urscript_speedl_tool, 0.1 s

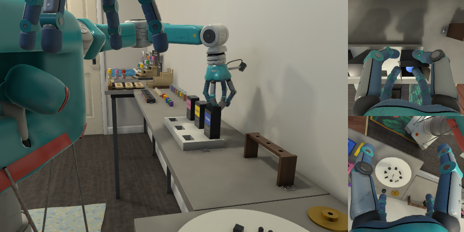R -86 -3 298, 0 100 0, 15 0 99, 126, tips 0 -73 123, 72 0 123, 0 72 123, -72 0 123. L 151 185 886, 13 99 3, 84 -9 -53, 35, tips 0 25 123, 25 0 123, 0 -24 123, -25 0 123. Base. Camera 321, 0 25 97, 100 -1 0

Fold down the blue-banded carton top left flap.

speedl(in_tool([0.000, 0.000, 0.000, 0.00, 0.00, 0.00]), a=5) # right
rq_move(0) # right
set_thumb([0.000, 0.000, 0.000]) # right
set_index([0.000, 0.000, 0.000]) # right
set_middle([0.000, 0.000, 0.000]) # right
set_ring([0.000, 0.000, 0.000]) # right
speedl(in_tool([-0.033, 0.019, 0.011, 0.00, 0.00, 0.00]), a=5) # left
rq_move(223) # left
set_thumb([0.000, -0.023, -0.010]) # left
set_index([-0.028, 0.000, -0.012]) # left
set_middle([0.000, 0.030, -0.011]) # left
set_ring([0.028, 0.000, -0.012]) # left
set_base([0.000, 0.000, 0.00])
